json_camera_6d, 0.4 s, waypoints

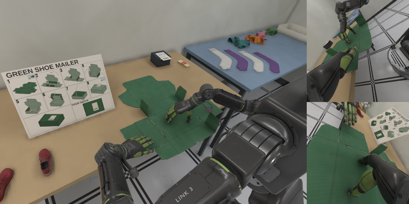R 137 103 1000, -14 74 66, -98 -1 -19, 96, tips 15 -8 123, 21 104 125, 4 107 125, -13 107 122, -28 103 103. L -75 248 799, -1 65 76, -63 58 -51, 29, tips 55 -104 74, 26 -143 97, 5 -153 102, -18 -145 98, -40 -121 87. Base. Camera 1516, 12 -74 -66
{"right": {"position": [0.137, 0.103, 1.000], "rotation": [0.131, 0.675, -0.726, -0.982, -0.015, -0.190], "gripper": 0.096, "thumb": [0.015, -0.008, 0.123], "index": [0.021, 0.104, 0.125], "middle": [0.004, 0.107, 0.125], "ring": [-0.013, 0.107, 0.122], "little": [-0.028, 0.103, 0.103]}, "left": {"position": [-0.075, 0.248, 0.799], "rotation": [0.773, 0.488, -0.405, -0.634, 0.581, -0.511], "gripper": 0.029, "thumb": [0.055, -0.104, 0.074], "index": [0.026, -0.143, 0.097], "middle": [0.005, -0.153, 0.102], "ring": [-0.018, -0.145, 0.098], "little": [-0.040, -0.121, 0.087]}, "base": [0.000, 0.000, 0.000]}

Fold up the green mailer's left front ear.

{"right": {"position": [0.139, 0.110, 1.007], "rotation": [0.133, 0.663, -0.737, -0.987, 0.017, -0.162], "gripper": 0.084, "thumb": [0.015, -0.007, 0.123], "index": [0.021, 0.106, 0.125], "middle": [0.005, 0.096, 0.128], "ring": [-0.013, 0.107, 0.122], "little": [-0.028, 0.104, 0.102]}, "left": {"position": [-0.041, 0.335, 0.783], "rotation": [0.763, 0.491, -0.421, -0.646, 0.572, -0.505], "gripper": 0.028, "thumb": [0.055, -0.104, 0.074], "index": [0.026, -0.143, 0.098], "middle": [0.005, -0.153, 0.102], "ring": [-0.018, -0.144, 0.098], "little": [-0.040, -0.123, 0.085]}, "base": [0.001, 0.000, 0.000]}
